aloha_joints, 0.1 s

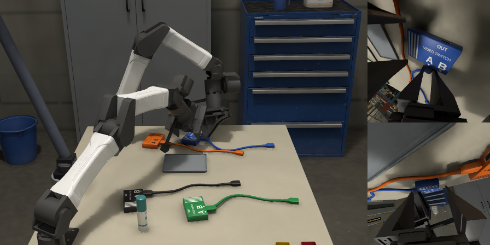R joints 66 65 34 35 85 -5, 320 301 35, 21 69 -70, -96 30 0, 75. L joints -19 24 102 57 61 -33, 378 343 19, 13 -47 -87, 27 86 -43, 20. Camera 502 -1209 756, -12 91 -40, 99 12 -2
[-0.330, 0.415, 1.780, 0.986, 1.061, -0.583, 0.27, 1.144, 1.136, 0.593, 0.615, 1.480, -0.088, 0.99]

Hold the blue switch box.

[-0.330, 0.415, 1.780, 0.986, 1.061, -0.583, 0.14, 1.142, 1.155, 0.592, 0.599, 1.480, -0.088, 0.99]
